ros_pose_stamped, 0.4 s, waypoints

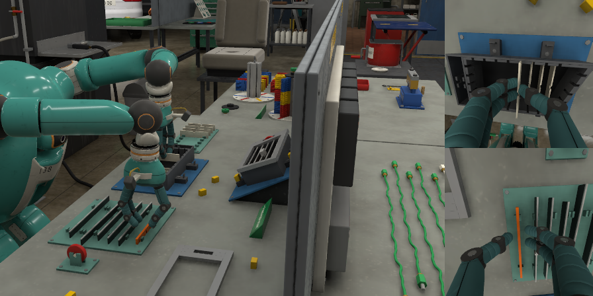R 580 -363 42, -5 0 -100, -100 1 5, 19, tips 0 -19 145, 12 17 147, -12 17 147. L 504 -10 72, 0 11 -99, -1 -99 -11, 0, tips 0 7 144, 12 -7 146, -12 -7 146. Base. Camera 972 -1312 554, -21 92 -32, 97 22 0
right_pose: {position: {x: 0.5799, y: -0.3630, z: 0.0421}, orientation: {x: 0.704, y: -0.710, z: -0.017, w: 0.020}}
right_gripper: {position: 0.0190}
right_thumb: {thumb_x: 0.0000, thumb_y: -0.0187, thumb_z: 0.1455}
right_index: {index_x: 0.0115, index_y: 0.0175, index_z: 0.1465}
right_middle: {middle_x: -0.0115, middle_y: 0.0175, middle_z: 0.1465}
left_pose: {position: {x: 0.5044, y: -0.0103, z: 0.0716}, orientation: {x: -0.999, y: 0.003, z: 0.001, w: 0.054}}
left_gripper: {position: 0.0000}
left_thumb: {thumb_x: 0.0000, thumb_y: 0.0065, thumb_z: 0.1445}
left_index: {index_x: 0.0115, index_y: -0.0073, index_z: 0.1461}
left_middle: {middle_x: -0.0115, middle_y: -0.0072, middle_z: 0.1462}
base: {forward: 0.0000, left: 0.0000, turn_left: 0.000}

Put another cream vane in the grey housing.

right_pose: {position: {x: 0.5802, y: -0.3628, z: 0.0423}, orientation: {x: 0.704, y: -0.710, z: -0.017, w: 0.020}}
right_gripper: {position: 0.0193}
right_thumb: {thumb_x: 0.0000, thumb_y: -0.0191, thumb_z: 0.1455}
right_index: {index_x: 0.0115, index_y: 0.0176, index_z: 0.1470}
right_middle: {middle_x: -0.0115, middle_y: 0.0176, middle_z: 0.1470}
left_pose: {position: {x: 0.5052, y: -0.0103, z: 0.0499}, orientation: {x: -0.999, y: 0.003, z: 0.001, w: 0.053}}
left_gripper: {position: 0.0003}
left_thumb: {thumb_x: 0.0000, thumb_y: 0.0077, thumb_z: 0.1446}
left_index: {index_x: 0.0115, index_y: -0.0083, index_z: 0.1461}
left_middle: {middle_x: -0.0115, middle_y: -0.0083, middle_z: 0.1463}
